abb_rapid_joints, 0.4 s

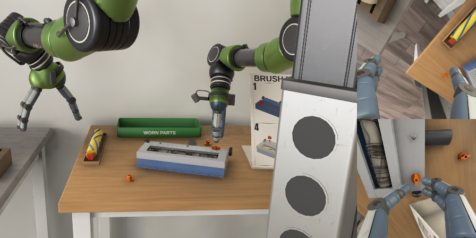R joints 20 -11 93 22 -110 40, 329 -277 88, 4 -6 -100, 53 -85 7, 19, tips 0 -19 146, 12 17 147, -12 18 146. L joints -1 19 70 40 -95 82, 569 142 170, 0 0 -100, -18 -98 0, 126, tips 0 75 145, 12 -74 147, -12 -74 147. Torso joints 828. Base. Camera -312 638 474, 63 -72 -29, -75 -67 3
T_ROB_R: MoveAbsJ [20.5,-11.5,92.8,22.4,-109.7,39.7], vmax, fine, tool0;
T_ROB_R: g_MoveTo 19.0;
T_ROB_R: Set_thumb [0.0,-18.6,145.5];
T_ROB_R: Set_index [11.5,17.4,146.6];
T_ROB_R: Set_middle [-11.5,17.6,146.5];
T_ROB_L: MoveAbsJ [-1.0,19.1,69.7,39.8,-95.1,82.2], vmax, fine, tool0;
T_ROB_L: g_MoveTo 126.1;
T_ROB_L: Set_thumb [0.0,75.2,145.4];
T_ROB_L: Set_index [11.5,-74.1,146.5];
T_ROB_L: Set_middle [-11.5,-74.1,146.5];
Set_torso [828.5];
Set_base [0.0,0.0,0.0];

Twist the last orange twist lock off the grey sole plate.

T_ROB_R: MoveAbsJ [20.9,-11.2,90.7,23.1,-107.3,40.4], vmax, fine, tool0;
T_ROB_R: Set_thumb [0.0,-18.1,146.1];
T_ROB_R: Set_index [11.5,17.3,146.6];
T_ROB_R: Set_middle [-11.5,17.5,146.5];
